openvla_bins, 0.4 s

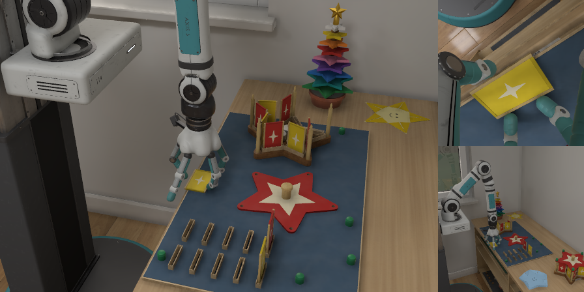R -47 76 1309, 0 84 55, 96 15 -22, 63, tips 0 -39 146, 111 -36 131, 23 32 146, -24 32 147, -111 -36 130. Base. Camera 1561, 0 -84 -54

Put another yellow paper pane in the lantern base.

126 128 128 128 128 128 102 128 128 128 128 128 128 128 128 128 129 128 128 128 128 128 128 128 128
